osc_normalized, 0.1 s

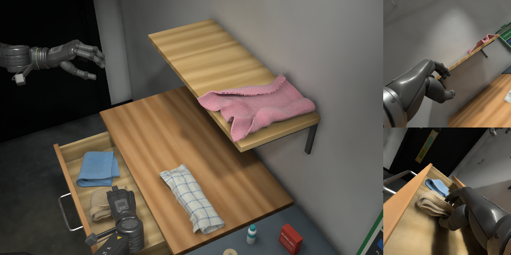R 488 -95 707, 7 51 -86, 11 85 52, 40, tips 15 19 124, 24 74 125, 6 75 125, -10 41 65, -21 39 60. L 548 114 1071, 73 -35 -59, -53 26 -81, 40, tips 15 -19 124, 24 -75 126, 6 -74 125, -10 -40 66, -21 -39 60. Base. Camera 348 -911 1771, 32 66 -68, 89 -45 -1

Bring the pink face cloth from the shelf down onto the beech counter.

[-0.001, -0.015, -0.001, -0.023, 0.011, 0.001, 0.16, 0.000, 0.000, 0.000, 0.000, 0.000, 0.000, 0.000, 0.000, 0.000, 0.000, 0.000, 0.000, 0.000, 0.000, 0.000, 0.000, 0.000, 0.000, 0.000, 0.000, 0.000, 0.17, 0.000, 0.000, 0.000, 0.000, 0.000, 0.000, 0.000, 0.000, 0.000, 0.000, 0.000, 0.000, 0.000, 0.000, 0.000, 0.000, 0.000, 0.000]
